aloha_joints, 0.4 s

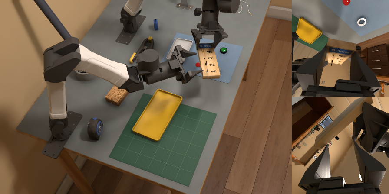R joints 36 16 123 -47 82 28, 472 50 164, 73 69 -3, -60 65 47, 62. L joints 13 31 62 74 63 -45, 467 159 137, 11 -48 -87, 88 46 -15, 60. Camera 755 -713 1071, -34 50 -80, 90 41 -13
[0.219, 0.534, 1.086, 1.284, 1.106, -0.779, 0.79, 0.625, 0.286, 2.140, -0.824, 1.438, 0.485, 0.82]

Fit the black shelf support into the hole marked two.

[0.219, 0.534, 1.086, 1.284, 1.107, -0.779, 0.66, 0.581, 0.308, 2.155, -0.822, 1.420, 1.004, 0.83]
